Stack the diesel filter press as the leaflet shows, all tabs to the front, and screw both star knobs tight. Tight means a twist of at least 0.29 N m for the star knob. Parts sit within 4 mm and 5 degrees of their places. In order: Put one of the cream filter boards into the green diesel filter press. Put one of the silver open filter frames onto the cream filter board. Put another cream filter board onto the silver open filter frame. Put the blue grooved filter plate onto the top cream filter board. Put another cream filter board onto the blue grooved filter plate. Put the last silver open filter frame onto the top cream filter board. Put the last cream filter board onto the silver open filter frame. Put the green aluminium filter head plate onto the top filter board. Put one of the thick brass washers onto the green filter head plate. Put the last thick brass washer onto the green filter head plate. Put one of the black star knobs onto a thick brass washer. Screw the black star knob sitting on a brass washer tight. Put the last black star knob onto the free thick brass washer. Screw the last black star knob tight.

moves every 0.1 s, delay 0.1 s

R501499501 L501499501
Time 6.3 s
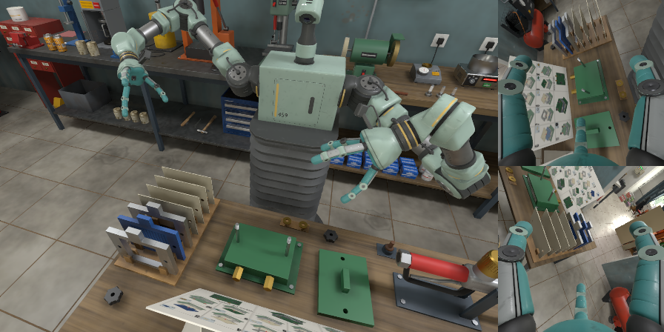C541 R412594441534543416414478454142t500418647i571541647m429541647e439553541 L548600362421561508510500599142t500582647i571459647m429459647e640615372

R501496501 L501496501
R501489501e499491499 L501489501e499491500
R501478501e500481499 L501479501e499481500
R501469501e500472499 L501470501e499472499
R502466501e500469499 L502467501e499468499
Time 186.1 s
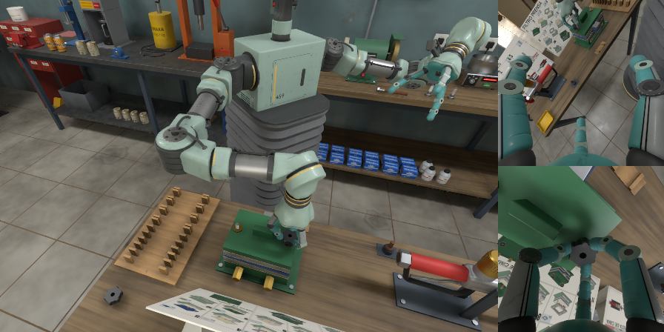C541 R528649348499600499598501481031t500477646i525507646m487517645e460588367 L626586423439561449436500577142t500582647i571459647m429459647e667599503

Rt502524488
Rt503523488
Rt503523488
R499498501500503500500t502518492i468498485m510476489
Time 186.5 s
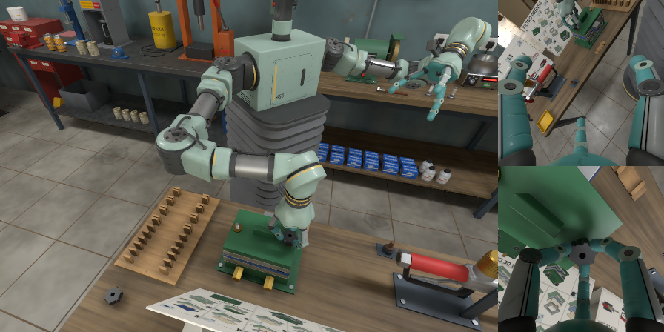C541 R528649348499600500600501491030t500477646i524509646m485515645e460589367 L626586423439561449436500577142t500582647i571459647m429459647e667599503

R499498501500499500500t501506498i490498497m505493498
R499498501500495500500t500499500i501500500m499500500
R499498501500493500500t500498500i501501500m498500500
R499498501500493500500t500497500i502502500m497501500
R499497501t500496500i502502500m496501500
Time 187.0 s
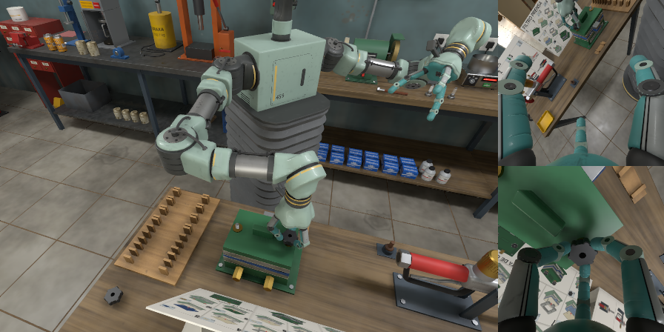C541 R528649348499600500600501497035t500475646i526509646m484517645e460589367 L626586423439561449436500577142t500582647i571459647m429459647e667599503

R499496501t500487500i509509500m485504501
R499494501t500488500i507509500m485503501
R499491501
R499483501m494500500
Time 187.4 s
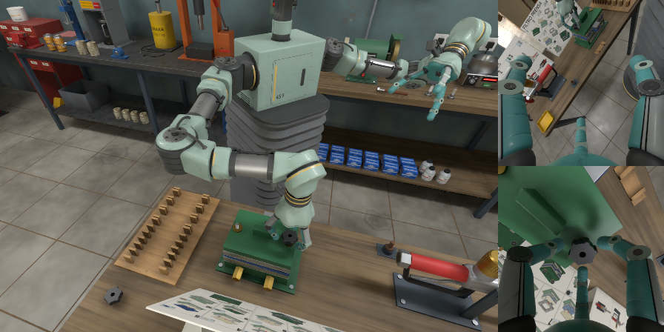C541 R528648349499600500600501500058t500463646i533517647m470520646e460589367 L626586423439561449436500577142t500582647i571459647m429459647e667599503

R496475500
R481475497i500501500
R462482493501500499500
R444492489
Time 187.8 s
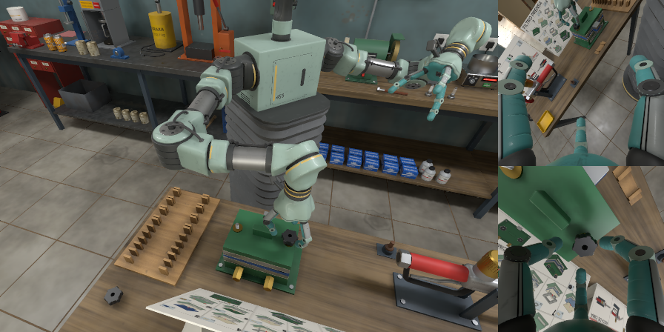C541 R526641348499600500600501500062t500461646i534519647m466520646e459585367 L626586423439561449436500577142t500582647i571459647m429459647e667599503

R433500486502501498500
R429505484502502499500
R428508482502502499500
R428510482502502500500
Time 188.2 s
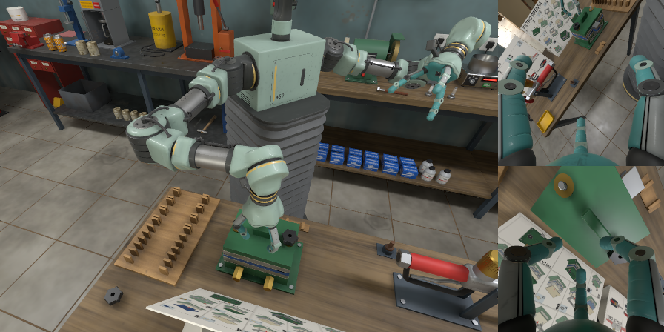C541 R506641344501600502600499499062t500461646i534519647m466520646e444585373 L626586423439561449436500577142t500582647i571459647m429459647e667599503

R428512482502502500500
R429513482502502500500
R429515482502503501500
R430516482
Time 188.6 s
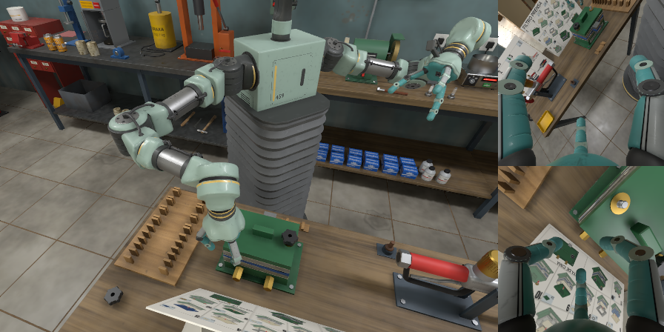C541 R484646338501600504600499496062t500461646i534519647m466520646e430586381 L626586423439561449436500577142t500582647i571459647m429459647e667599503

R430517483501503501500
R430517484501502501500
R430518485501503501500
R430518485
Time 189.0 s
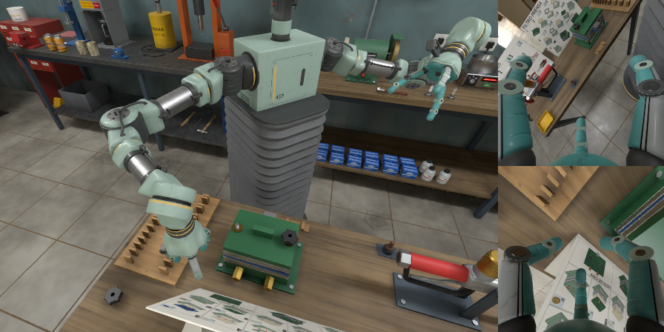C541 R462651333501600506600500494062t500461646i534519647m466520646e423588387 L626586423439561449436500577142t500582647i571459647m429459647e667599503

R430519486499503501500
R429520488
R429520490498502501500
R429519492497502501500
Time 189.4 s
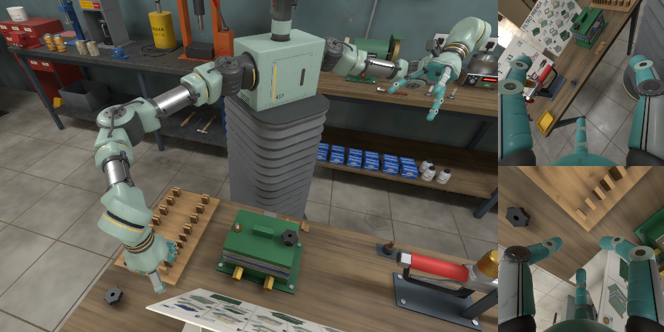C541 R440658328500600506600500491062t500461646i534519647m466520646e419589391 L626586423439561449436500577142t500582647i571459647m429459647e667599503

R429518494496502501500
R431517497496502501500
R435516500495502500500
R450517502
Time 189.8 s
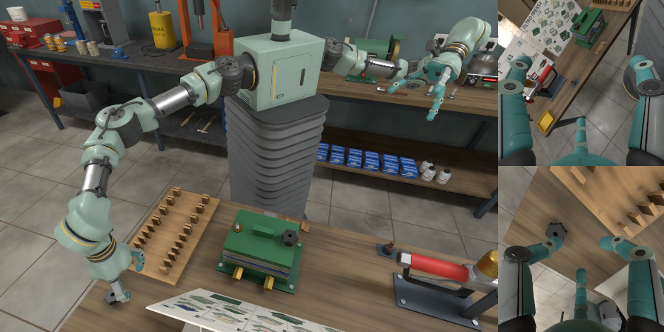C541 R418664326500600503599500489062t500461646i534519647m466520646e416590393 L626586423439561449436500577142t500582647i571459647m429459647e667599503

R466517503
R483513502
hold
R499501501499500501500
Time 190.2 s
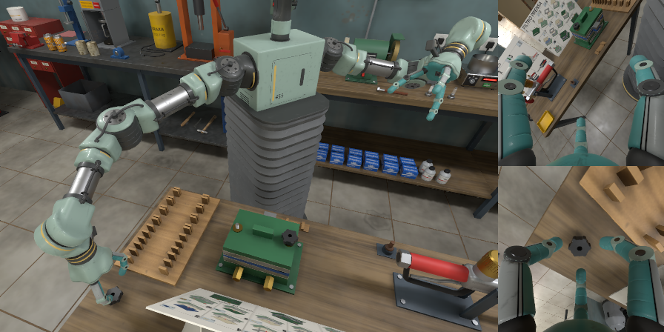C541 R407670327501600501599499488062t500461646i534519647m466520646e416592394 L626586423439561449436500577142t500582647i571459647m429459647e667599503

hold
hold
R500498502
R500500501t500504500i496498500m503498500
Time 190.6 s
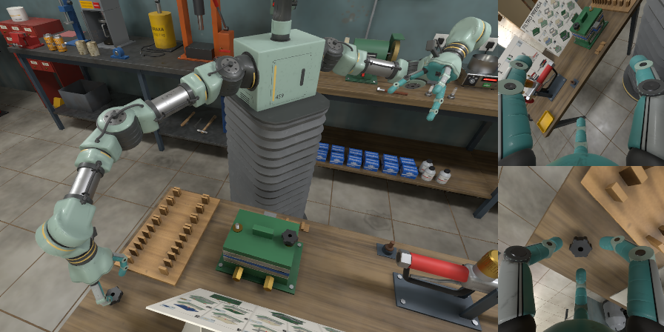C541 R407670326500600500599500488062t500461646i534519647m466520646e416592394 L626586423439561449436500577142t500582647i571459647m429459647e667599503

R502509496500499500500t500505500m504498500
R504519492500498500500i496498500m504498500
R505526491500497500500t500505500i496498500m504498500
R503527494t500505500i496498500m504498500
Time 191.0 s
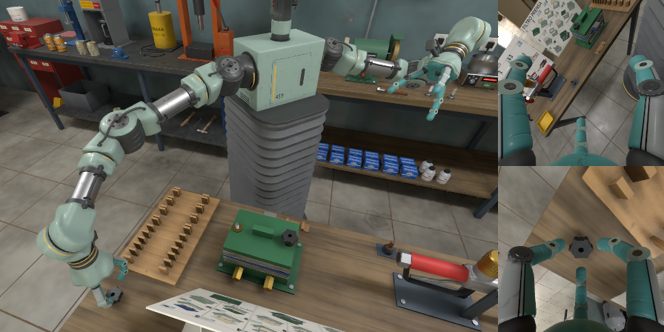C541 R408673325500600500599500489053t500466646i530517647m470518646e418594393 L626586423439561449436500577142t500582647i571459647m429459647e667599503

R502519497i496498500m504498500
Rt500504500i496498500m504498500
Rt500504500i496498500m504497500
Rt500504500i496498500m504497500
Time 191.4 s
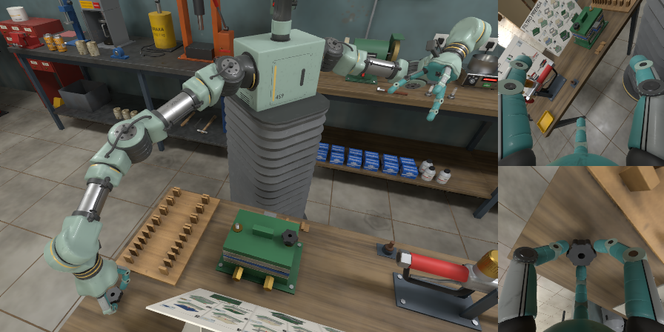C541 R408680323500600500600500490042t500472646i525515647m475515646e422599389 L626586423439561449436500577142t500582647i571459647m429459647e667599503

Rt500504500i496497500m504498500
Rt500504500i496497500m504498500
Rt500502500i500499500m504498500
Rt500499500m501499500
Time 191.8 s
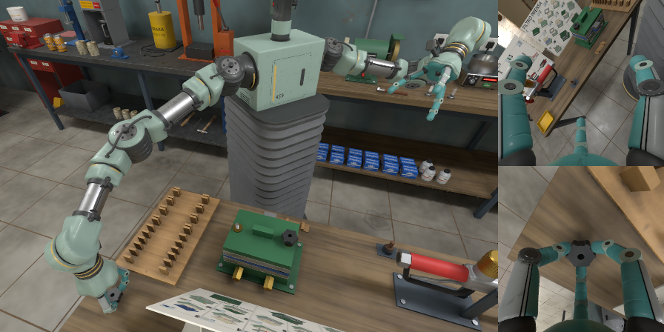C541 R408680323500600500600500490034t500476647i522513647m479513647e423599389 L626586423439561449436500577142t500582647i571459647m429459647e667599503

Rt500508497i489494495m509495496
Rt500515493i480489490m517490491
Rt500514494i482490492m515491492
R500498502t500515494i481489491m517490491
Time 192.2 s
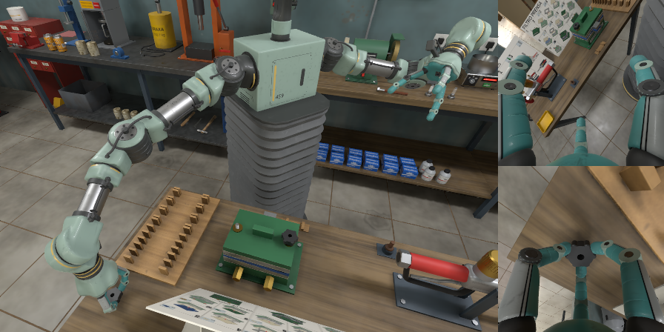C541 R408680323500600500600500490031t500477646i520512646m480512646e423599389 L626586423439561449436500577142t500582647i571459647m429459647e667599503

Ri482489491
hold
R501497502
R501497503
hold
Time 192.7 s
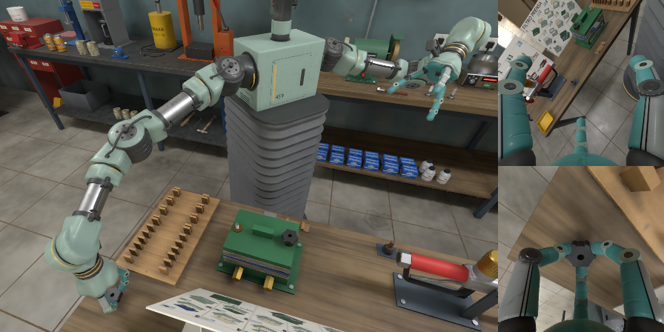C541 R408680323500600500600500490031t500477646i520512646m480512646e422599389 L626586423439561449436500577142t500582647i571459647m429459647e667599503

hold
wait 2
R503490502500498500500
R506482502501494499500
R516478502502484499500
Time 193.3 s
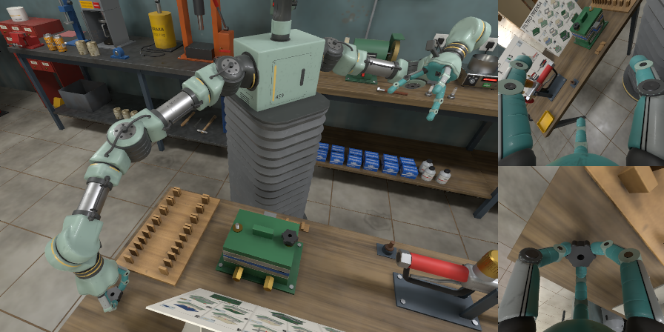C541 R408679324500600500600500491031t500477646i520512646m480512646e422598390 L626586423439561449436500577142t500582647i571459647m429459647e667599503

R526479502503473499500
R536481503503463499500i483488491
R541482505504458499500e501491498
R544481507504455499500
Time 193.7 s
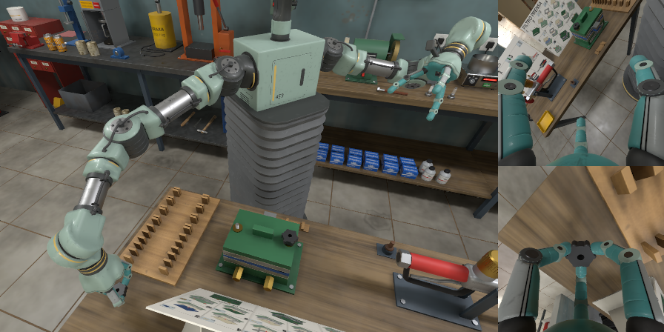C541 R415674324501600503599499514031t500477646i520512646m480512646e420595390 L626586423439561449436500577142t500582647i571459647m429459647e667599503

R544481510503454499500
R544480511503454499500
R544479513502454499500
R544479514502453499500
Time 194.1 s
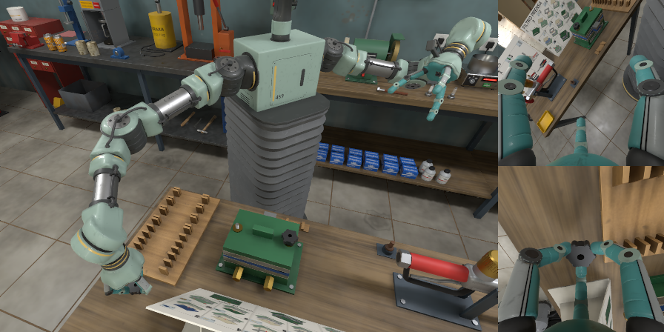C541 R428668326499600506581497559031t500477646i521512646m480512646e419592391 L626586423439561449436500577142t500582647i571459647m429459647e667599503

R544479516502453498500
R544478517502453498500
R544478519501454498500
R543477520501454498500
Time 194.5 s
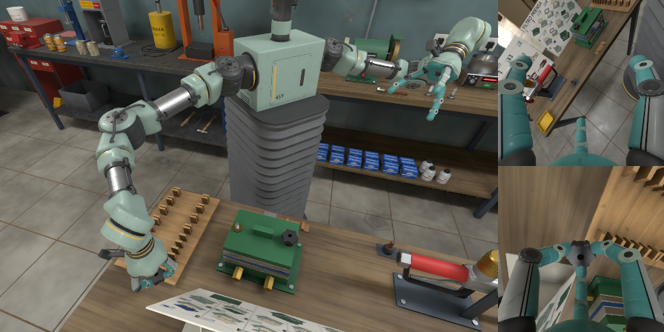C541 R442662330497600507542495590031t500477646i521512646m480512646e419591391 L626586423439561449436500577142t500582647i571459647m429459647e667599503

R543477521500454498500
R543476523500454498500
R543476524500454498500
R543476526500454498500
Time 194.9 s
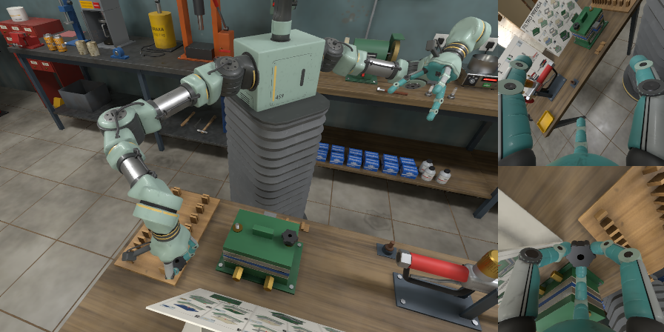C541 R455656336495600506494494600031t500477646i521512646m480512646e419590391 L626586423439561449436500577142t500582647i571459647m429459647e667599503

R543476527500453497500t500516493i481487490m518488490
R543476529500453497500t500515493i483488491m517489491
R543475530500453497500t500516493i482487490m518488490
R543476532500454497500t500518491i479486488m520487488e512496489
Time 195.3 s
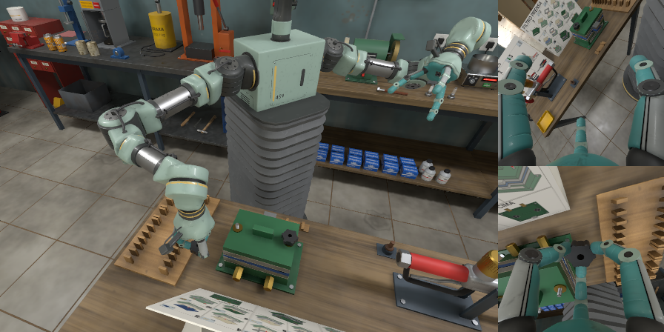C541 R469648343496600503446495584030t500477646i521512646m480512646e420589390 L626586423439561449436500577142t500582647i571459647m429459647e667599503

R543476533500454497500t500520490i476485486m523486486
R542477534499455497500t500521489i475484485m524485485
R541479534499457497500t500521490m523485486
R534486529500464497500
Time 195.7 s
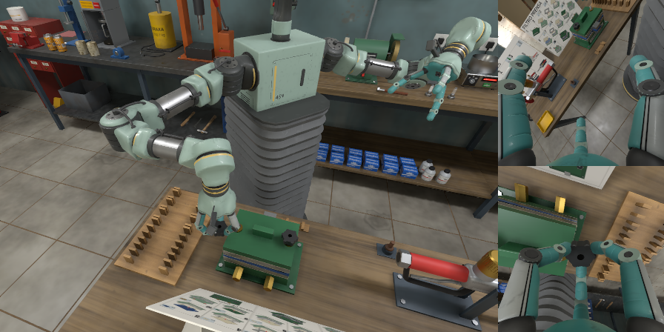C541 R483641353498600501412498548030t500477646i521512646m481512645e423588387 L626586423439561449436500577142t500582647i571459647m429459647e667599503

R525493522500473498500
R515498514501483499500t500515493i482488490m517488491
Rt500515494i483488492m516489492
Ri483488491
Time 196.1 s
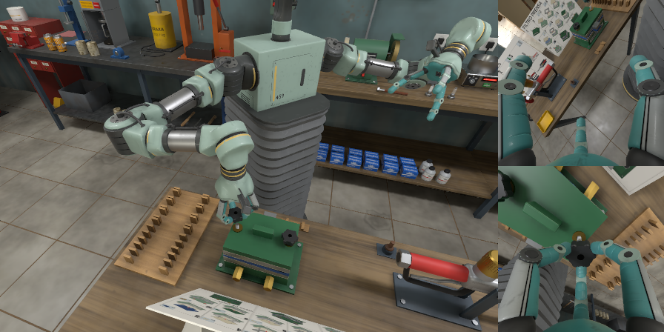C541 R492638360500600500401500516030t500477646i521512646m481512646e426589384 L626586423439561449436500577142t500582647i571459647m429459647e667599503

R500499502
hold
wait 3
R499500500
hold
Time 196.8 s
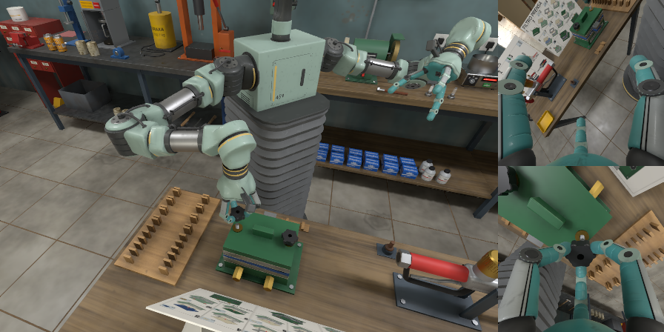C541 R493638361500600500401500513030t500477646i521511646m481512646e427589384 L626586423439561449436500577142t500582647i571459647m429459647e667599503

hold
hold
hold
R499505500
R498512500m515488492
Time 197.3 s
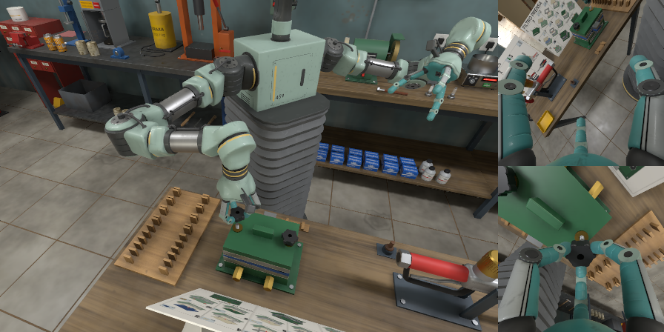C541 R493639361500600500401500513030t500477646i521511646m481512646e427589384 L626586423439561449436500577142t500582647i571459647m429459647e667599503

R497516500
R498516501
R498513501499500500500
R499510501
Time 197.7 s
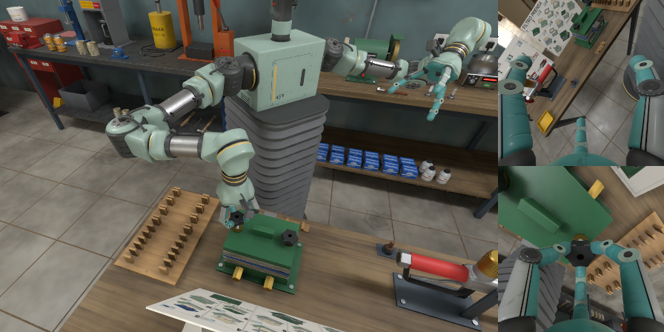C541 R492644361500600500401500513031t500476646i521511646m480511646e426591385 L626586423439561449436500577142t500582647i571459647m429459647e667599503

R499506501
hold
hold
R500499501
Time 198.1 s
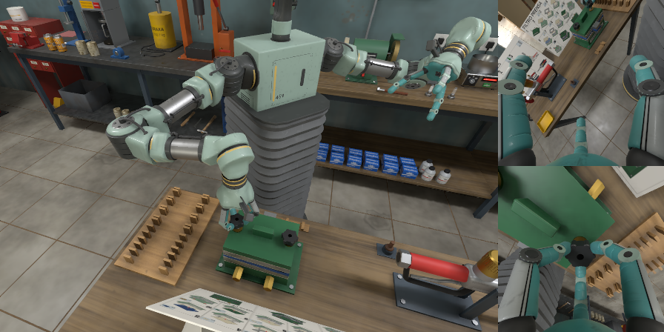C541 R492646361500600500401500513031t500476646i521511646m480511646e426592385 L626586423439561449436500577142t500582647i571459647m429459647e667599503

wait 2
R500501501t500517492i482488490m517488490
R500503501
R500504501
R499503501500504500500
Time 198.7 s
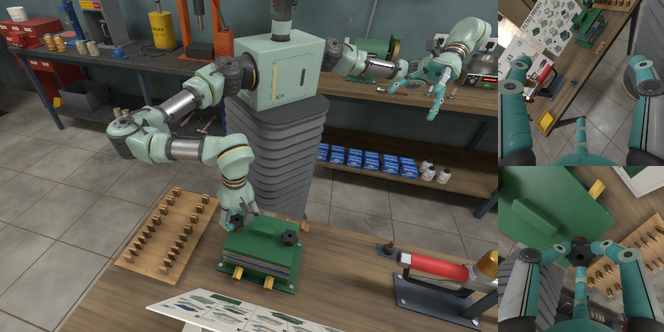C541 R492647361500600500401500513030t500477646i520511646m480511646e426592385 L626586423439561449436500577142t500582647i571459647m429459647e667599503

R500502501500524500500
R500500501500547499500
R500500501500566499500t500518491i480487489m519487489
R501500501500575499500t500520490i477485487m522485487
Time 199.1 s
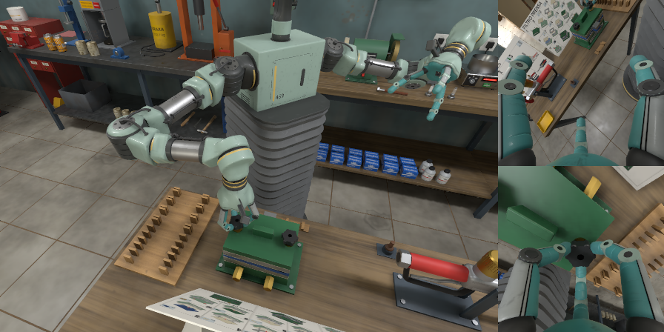C541 R492648361500600500405500531030t500477646i521512646m480512646e426592385 L626586423439561449436500577142t500582647i571459647m429459647e667599503

R501500501500579500500t500522489i475483485m524483485
R501500501500580500500t500523488i473483483m525482483
R501499500500580500500m525482484
R501499500500580500500
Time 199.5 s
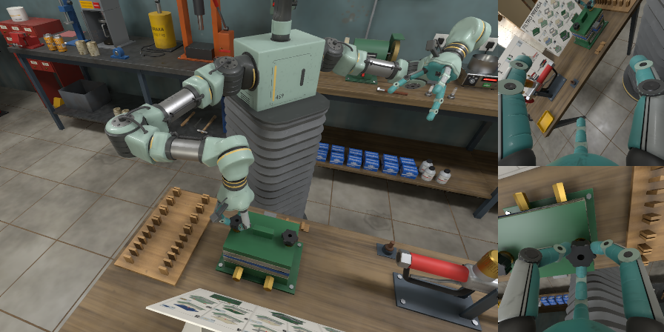C541 R492648361500600500457501590030t500477646i521512646m481512645e426590385 L626586423439561449436500577142t500582647i571459647m429459647e667599503

R501499500500580499500
R501499500500580499500
R501499499500580499500
R501499499500580499500
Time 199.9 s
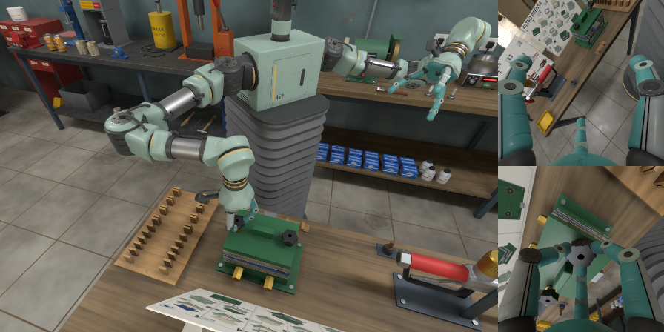C541 R492648361500600500540500592030t500477646i521512646m482512645e426589384 L626586423439561449436500577142t500582647i571459647m429459647e667599503

R501499499500580499500
R501499499500580500500m523481484
R500499498500580500500
R500499498500580499500
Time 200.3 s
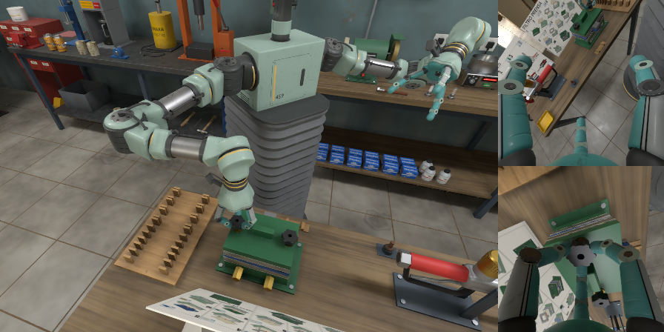C541 R492648361500600500595500530030t500477646i521511646m482512645e426587384 L626586423439561449436500577142t500582647i571459647m429459647e667599503

R500499498500580499500
R499499499500580499500
R499499499500580500500i472485483m522482485
R499499499499580500500
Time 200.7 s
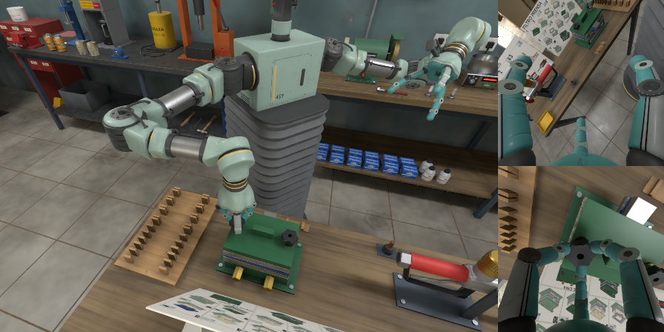C541 R492648360500600500585500448030t500476646i521510646m482511645e426585384 L626586423439561449436500577142t500582647i571459647m429459647e667599503

R499499499499580500500e502492498
R499499500499580500500
R499499500499580499500
R499499500499580499500
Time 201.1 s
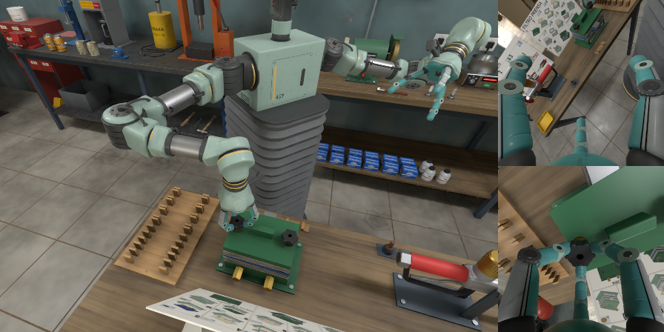C541 R492648360500600500516500401030t500476646i520510646m481510646e426583384 L626586423439561449436500577142t500582647i571459647m429459647e667599503

R499500500500580499500
R499499501500576500500
R499499501500557500500
hold
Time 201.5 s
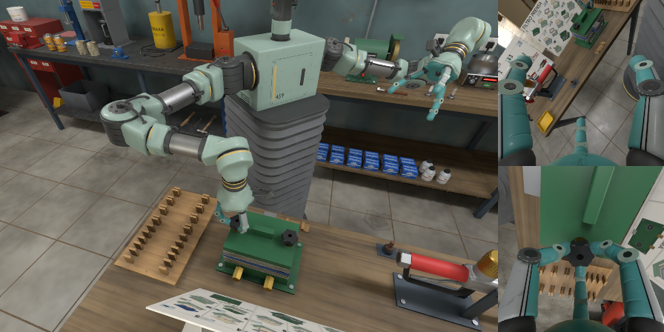C541 R492648360500600500437500422030t500476646i520511646m481510646e426582384 L626586423439561449436500577142t500582647i571459647m429459647e667599503

hold
hold
hold
hold
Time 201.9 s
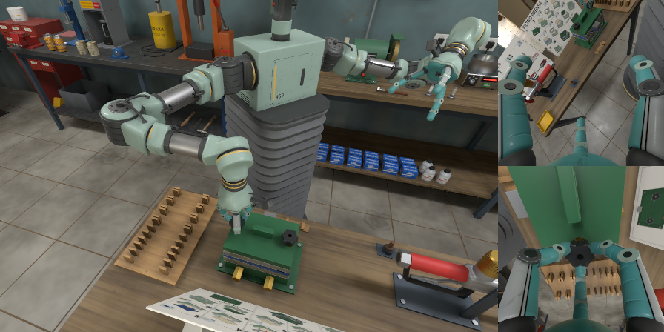C541 R492648361500600500417500444030t500476646i520511646m481510646e426581384 L626586423439561449436500577142t500582647i571459647m429459647e667599503

R500498500t500519492i480488489m518486489
R500496500t500506498i493496497m507495497
R500492500t500499500i501500500m499500500
R500488500500496500500t500498500i502501500m499501500
R501486501500476500500t500497500i502501500m498501500
R501487501500453500500t500497500i503502500m497502500
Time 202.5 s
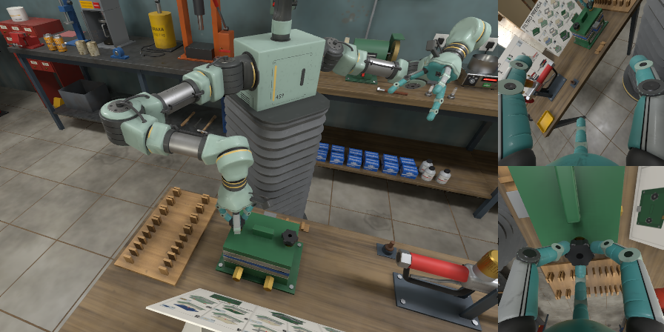C541 R492647360500600500418500443034t500473647i522512646m478512646e426581384 L626586423439561449436500577142t500582647i571459647m429459647e667599503

R501492502500433500500t500493500i507505500m492505500
R500496501500423500500i507504500
R500498501500420500500i505503500
R499499501500419500500m498502500
